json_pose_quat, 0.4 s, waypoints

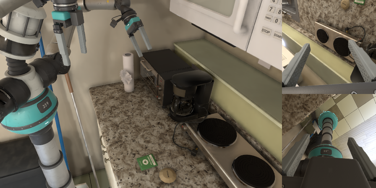R 278 1 627, 0 0 -100, 0 -100 0, 80. L 394 315 530, 57 -34 -75, -61 44 -66, 80. Camera 676 -497 907, -28 77 -58, 94 34 0
{"right": {"position": [0.278, 0.001, 0.627], "rotation": [0.001, -1.000, 0.000, -0.001], "gripper": 0.080}, "left": {"position": [0.394, 0.315, 0.530], "rotation": [0.184, -0.433, 0.829, -0.302], "gripper": 0.080}}

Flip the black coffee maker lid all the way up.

{"right": {"position": [0.277, 0.001, 0.627]}, "left": {"position": [0.444, 0.355, 0.480], "rotation": [0.209, -0.602, 0.635, -0.437]}}
